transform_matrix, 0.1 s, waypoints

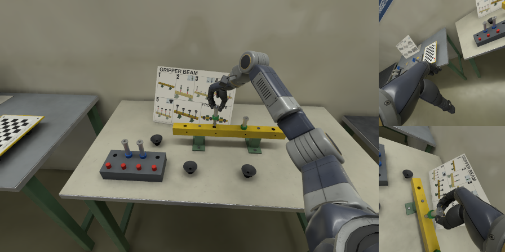R 684 -314 217, 0 0 -100, 91 42 0, 18, tips 15 27 124, 24 61 126, 7 60 126, -10 43 56, -22 42 51. L 327 454 351, 0 0 -100, -100 0 0, 96, tips 15 12 123, 21 -106 124, 4 -106 125, -13 -107 122, -28 -104 102. Base. Head -17 39. Camera 115 -24 626, 74 -23 -63, -29 -96 0
right matrix: -0.421 0.907 -0.004 0.684 0.907 0.421 -0.002 -0.314 0.000 -0.005 -1.000 0.217; gripper: 0.018; thumb: 0.015 0.027 0.124; index: 0.024 0.061 0.126; middle: 0.007 0.060 0.126; ring: -0.010 0.043 0.056; little: -0.022 0.042 0.051
left matrix: 0.000 -1.000 -0.003 0.327 -1.000 0.000 -0.002 0.454 0.002 0.003 -1.000 0.351; gripper: 0.096; thumb: 0.015 0.012 0.123; index: 0.021 -0.106 0.124; middle: 0.004 -0.106 0.125; ring: -0.013 -0.107 0.122; little: -0.028 -0.104 0.102
base: 0.000 0.000 0.000
head: -0.295 0.682

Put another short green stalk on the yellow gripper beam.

right matrix: -0.413 0.911 -0.002 0.684 0.911 0.413 -0.002 -0.314 -0.001 -0.003 -1.000 0.215; gripper: 0.003; thumb: 0.017 0.046 0.119; index: 0.022 0.051 0.123; middle: 0.006 0.051 0.122; little: -0.021 0.042 0.051
left matrix: 0.000 -1.000 -0.002 0.327 -1.000 0.000 -0.001 0.454 0.001 0.002 -1.000 0.351
base: 0.000 0.001 0.001
head: -0.293 0.682
